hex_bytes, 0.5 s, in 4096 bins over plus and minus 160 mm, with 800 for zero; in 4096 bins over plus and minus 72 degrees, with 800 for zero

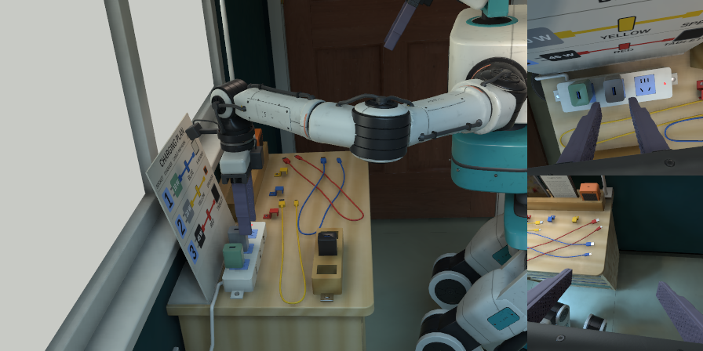R 292 432 1611, -52 85 -6, 17 17 97, 128. L -96 615 1052, -1 100 0, 13 0 99, 42. Camera 709, -5 44 90, 99 10 0

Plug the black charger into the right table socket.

8008008008008008000002907107A1800800800AC3
